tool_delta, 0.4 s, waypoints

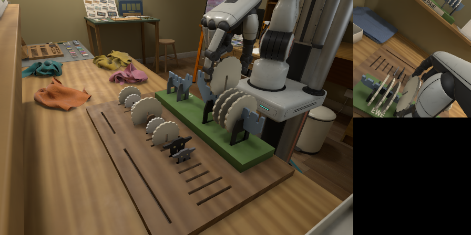R 134 183 538, 2 100 -3, -85 0 -53, 68, tips 22 5 177, 21 126 178, 9 64 89, -15 61 79, -31 59 72. Camera 405, 1 52 85, 100 -3 0

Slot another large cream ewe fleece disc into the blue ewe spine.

R500499528500500500485t501519500i501481500m500500500r500501500l501500500
